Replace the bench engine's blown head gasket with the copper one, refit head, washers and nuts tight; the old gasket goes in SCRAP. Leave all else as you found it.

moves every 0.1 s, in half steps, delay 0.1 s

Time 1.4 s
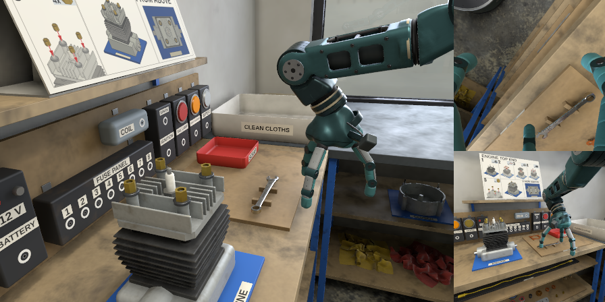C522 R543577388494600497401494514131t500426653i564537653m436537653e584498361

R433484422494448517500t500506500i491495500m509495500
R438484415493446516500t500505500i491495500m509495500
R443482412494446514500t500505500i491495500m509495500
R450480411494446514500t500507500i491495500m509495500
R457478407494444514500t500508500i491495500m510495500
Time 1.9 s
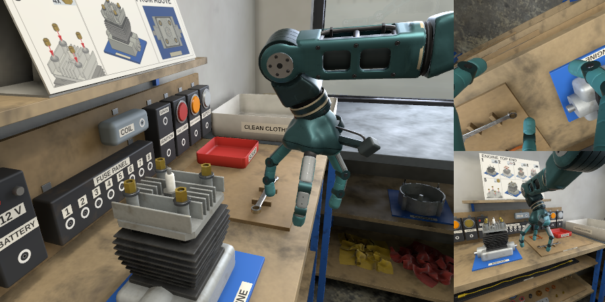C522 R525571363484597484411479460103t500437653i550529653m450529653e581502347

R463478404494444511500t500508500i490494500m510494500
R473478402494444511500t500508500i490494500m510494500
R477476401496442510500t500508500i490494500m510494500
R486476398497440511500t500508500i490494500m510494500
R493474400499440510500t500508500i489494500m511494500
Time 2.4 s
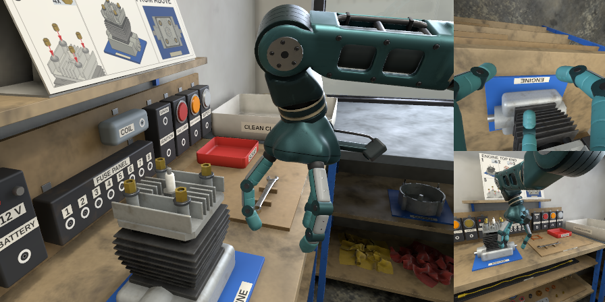C522 R518566338486595473442470424076t500448653i537521653m463521653e582506334

R501472400500440508500t500511500i489494500m511494500
R507472400500438508500t500512500i489494500m511493500
R515472400500436508500t500512500i489493500m511493500
R522472401501436507500t500513500i490494500m507496500
R527470405504436507500t500513499i494497499m506497499
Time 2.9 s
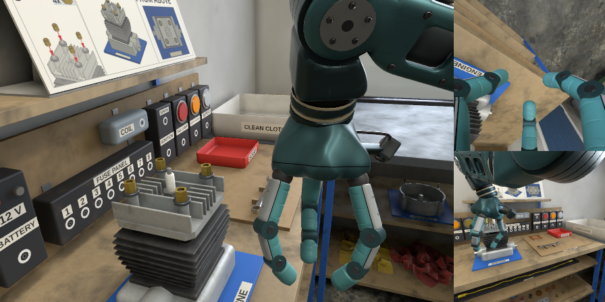C522 R521558310496595469497469405040t500465653i522512653m478513653e587511320

R534470409506436508500t500513499i496498499m504498499
R538470414507436507500t500503499i494497498m506497498
R544470419509436508500t500510496i484491492m517490492
R546468425510436510500t500503500i500500501m500500501
R551468429511436508500t500506499i495497498m505497498
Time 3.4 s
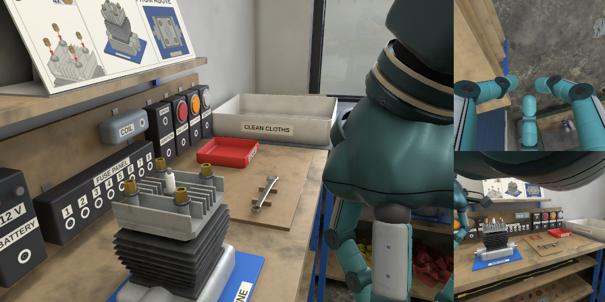C522 R532549288505597478555479419012t500480650i509505649m490506649e595515309

R554468435513438510500t500512495i489494493m511493493
R556468440514438511500t500500502i506503502m495503502
R559466446516438510500t500497503
R556466455516442510500t500493504
R545472466513454510500
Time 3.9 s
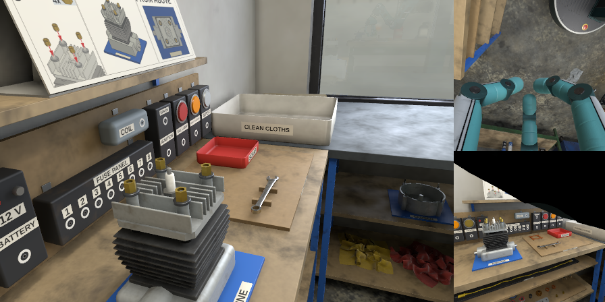C522 R547540272503600495592495461022t500480652i516509652m484509652e605518300

R532480479509466508500
R518490490504482504500
hold
hold
hold
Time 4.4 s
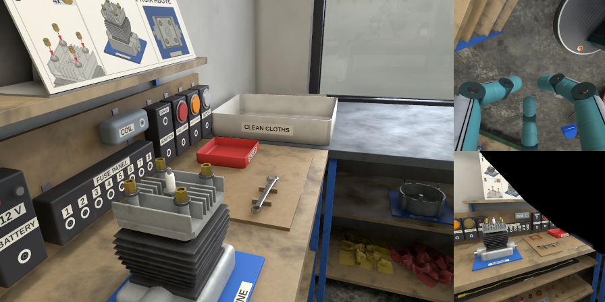C522 R551538269500600500597500476024t500480652i518510652m483510652e609520299

B500500496
B500500484
B500500467
B500500451
R499500504 B500500440
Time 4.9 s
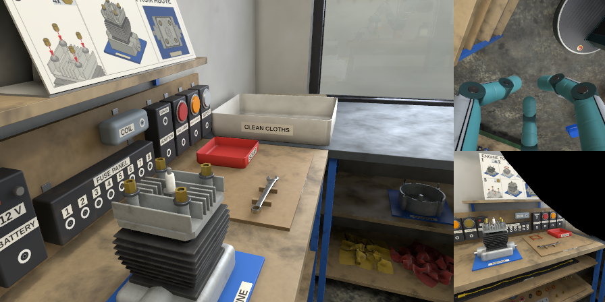C522 R546538282500600500594500465025t500480652i518510652m483510652e607520304

B500500434
B500500434
B500500439
B500500450
B500500464
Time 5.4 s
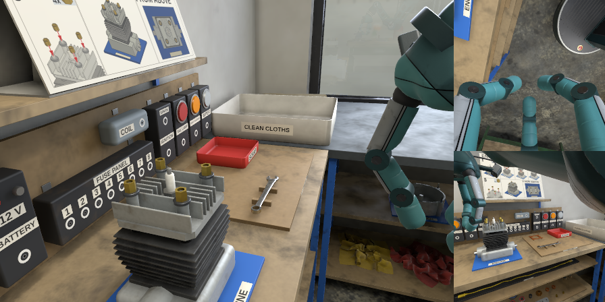C522 R540538309500600500584500446025t500480652i518510652m483510652e604520317

B500500481
R500500497 B504500495
B513500502
B526500502
B538500500
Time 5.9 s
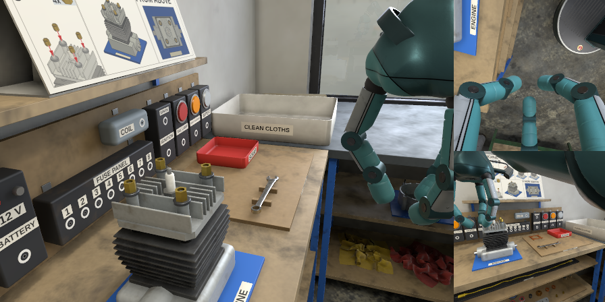C522 R537537313499600500583501444025t500480652i518510652m483510652e600520322

B548500500
B556500500
B561500500
B563500499
B562500499
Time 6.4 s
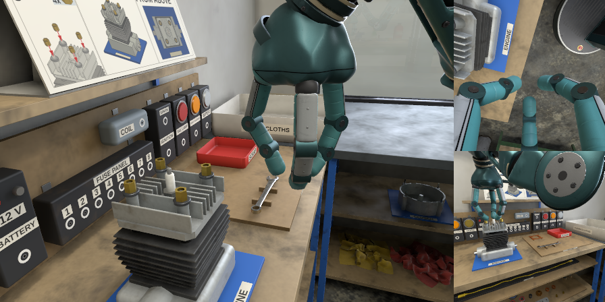C522 R512538333500600500583500444025t500480652i518510652m483510652e576520341

B559500500
B552500500
B542500500
B531500500
B519500500
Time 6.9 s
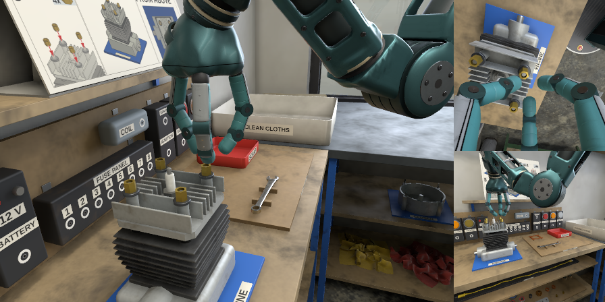C522 R491538350500600499583499444025t500480652i518510652m483510652e556520357

hold
hold
hold
hold
hold
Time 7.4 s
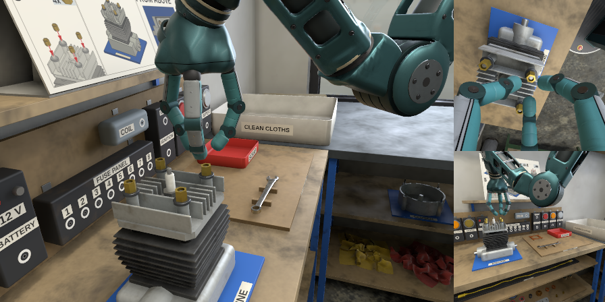C522 R491537350500600500583500444025t500480652i518510652m483510652e554520358

hold
hold
hold
R507516499500502500500
R508534500500506500500
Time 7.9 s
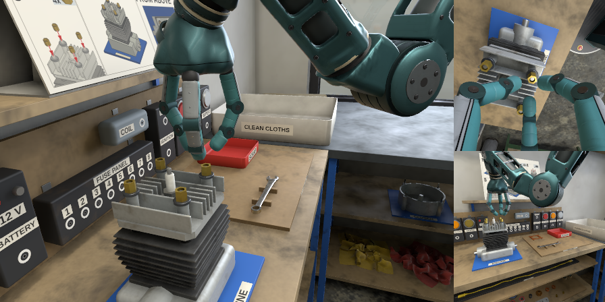C522 R491540350500600500582500443025t500480652i518510652m483510652e555520358

R506538500
R504530501
R518518510
R533506513
R524500493
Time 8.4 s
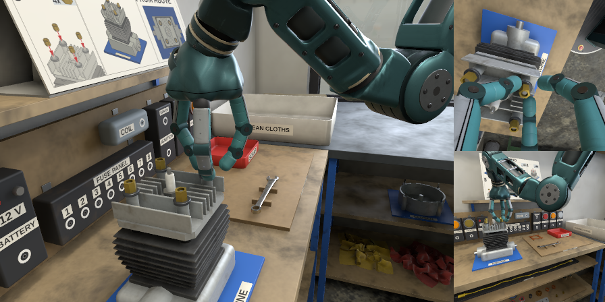C522 R496545351500600500581500442025t500480652i518510652m483510652e561524360

R504498467
R479498465
R460500466
R455502483t500507498
R462500510
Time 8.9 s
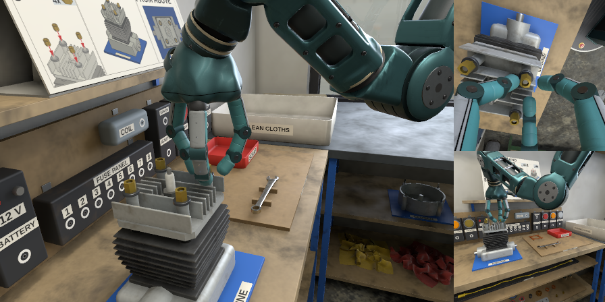C522 R489546346500600500581500442025t500479653i518510652m483510652e557521357

R479498535t500501500
R493496552i495497498
R513498549t500499500i492495497
R530502530
R540502500i499499500
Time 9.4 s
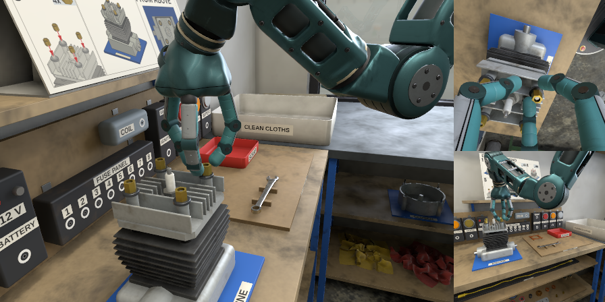C522 R490545355499600499581500441029t500479652i517510652m475514655e558522361

R547504479m505497498
R535500467i501501501m508495497
R510496462
R480500466m501499500
R457502469t500505499
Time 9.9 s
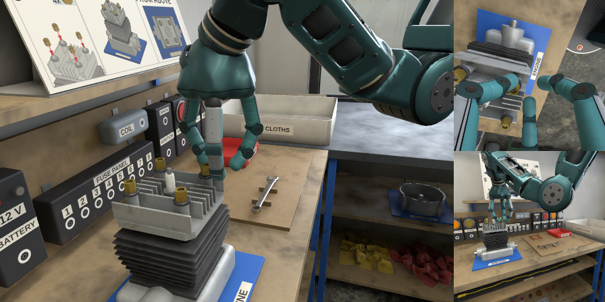C522 R495545349500600500581501441028t500473654i518510653m483510652e560523358

R452502483t500507498
R460500506t500505499m499500500
R482498533t500501500
R496496552t500499500i494497498
R511498551i492495497
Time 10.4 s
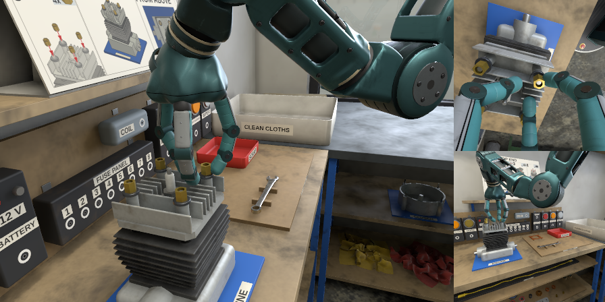C522 R488545351500600500581500442027t500480652i521512654m482510652e556521359

R530502530
R540502500i499499499
R547504479m506496498
R534500466i501501500m509495497
R510498462
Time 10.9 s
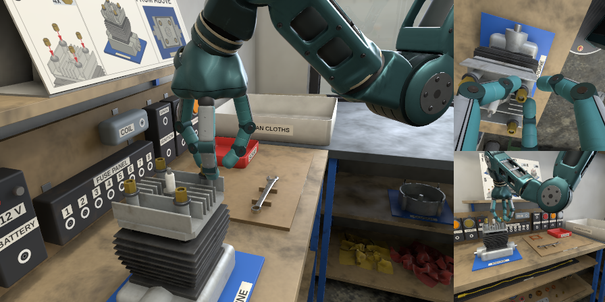C522 R496545350499600500581500442025t500478653i517510652m482511652e562524360

R479500468m501500500
R457502469t500505499
R450502482t500507498
R460500506
R482496533t500501499
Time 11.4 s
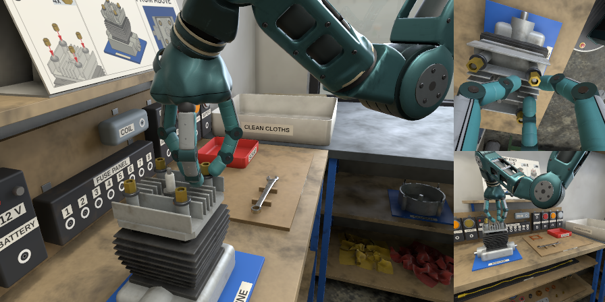C522 R488545346501600500581499442028t500480652i522513653m483510652e555520357

R496498552t500499500i495497499
R511500554i493496498
R528504534500500500500
R540502500i499499500
R548504477
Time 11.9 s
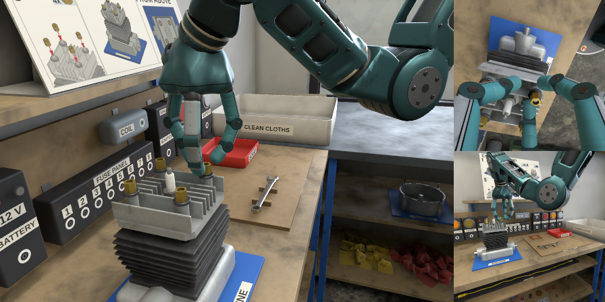C522 R493545353500600500581500441029t500479652i517510652m477513654e560523361

R537500466m509495497
R510496462
R479500468m501499500
R457502469t500505499
R452502483t500508498
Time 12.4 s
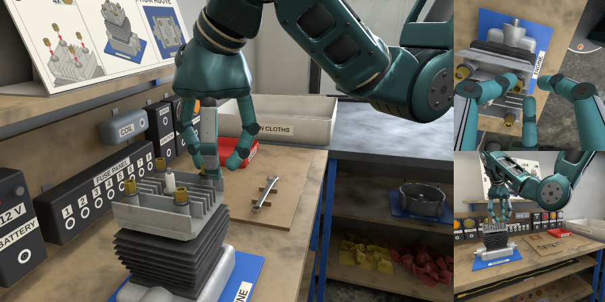C522 R491545347500600500581500441025t500478653i518510653m483510653e558521357

R460500506500498500500
R482496533t500501500
R496498552t500499500
R511500551i493496497
R528504531
